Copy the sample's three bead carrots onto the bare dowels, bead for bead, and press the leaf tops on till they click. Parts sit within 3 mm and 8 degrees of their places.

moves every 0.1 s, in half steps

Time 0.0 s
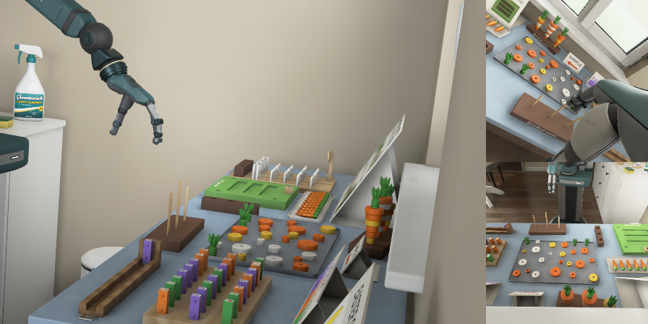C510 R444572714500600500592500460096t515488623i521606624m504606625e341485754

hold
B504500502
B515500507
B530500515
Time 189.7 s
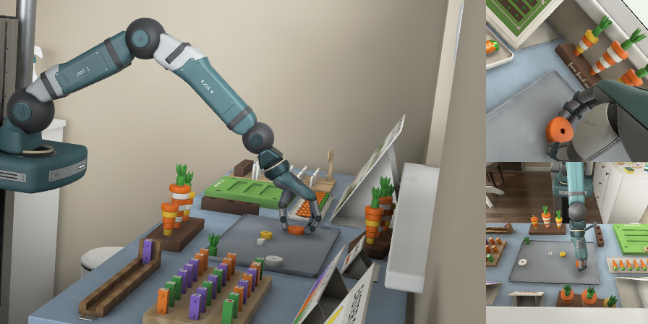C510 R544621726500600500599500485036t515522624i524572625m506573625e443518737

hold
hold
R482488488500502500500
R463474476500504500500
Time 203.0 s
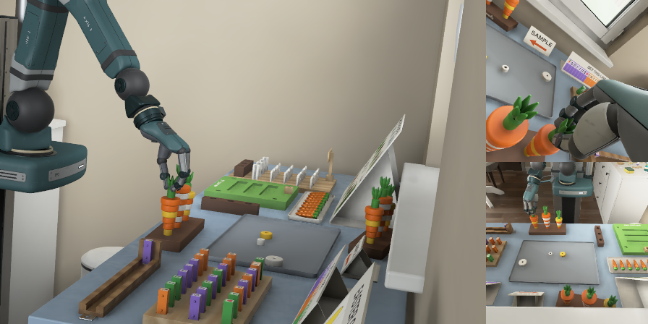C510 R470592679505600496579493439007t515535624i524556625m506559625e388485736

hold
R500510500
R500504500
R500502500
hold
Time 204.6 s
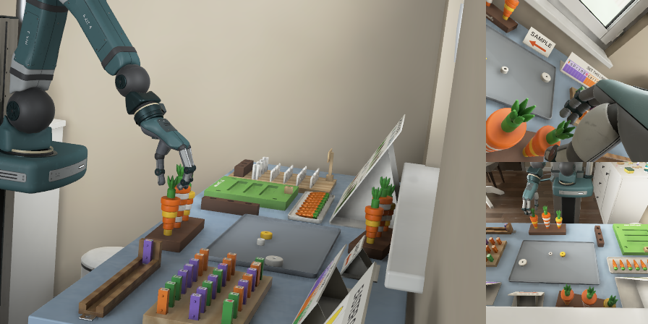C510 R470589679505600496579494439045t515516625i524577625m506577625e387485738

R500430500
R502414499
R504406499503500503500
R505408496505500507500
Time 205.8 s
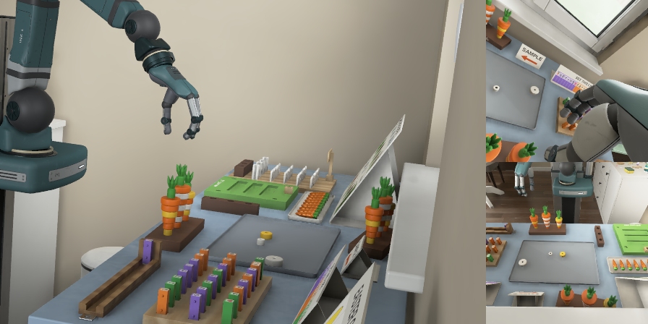C510 R471562678500600500580500439045t515516625i524577625m506577625e378483744

hold
hold
hold
hold
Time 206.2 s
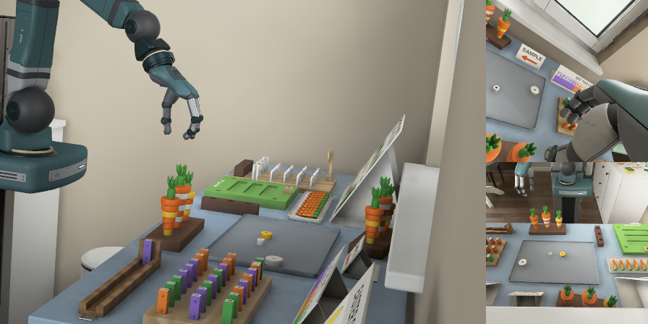C510 R471562678500600500580500439045t515516625i524577625m506577625e378483744

done
